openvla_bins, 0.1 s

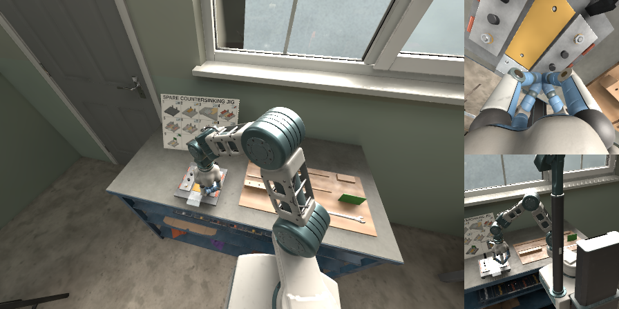R -98 151 759, 0 67 74, 94 25 -22, 3, tips 0 -11 156, 10 0 156, 0 11 156, -10 0 157. Base. Camera 729, 0 -67 -74

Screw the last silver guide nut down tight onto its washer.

128 128 128 128 102 100 0 128 128 128 127 128 128 128 127 128 128 128 128 128 128 128
